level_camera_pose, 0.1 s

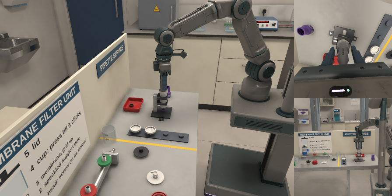R 64 458 934, 0 100 0, 10 0 -99, 46. Camera 612, -1 49 87, 100 3 0
R516614483500600500510500401046

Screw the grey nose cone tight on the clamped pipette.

R516614483501600500559500419046
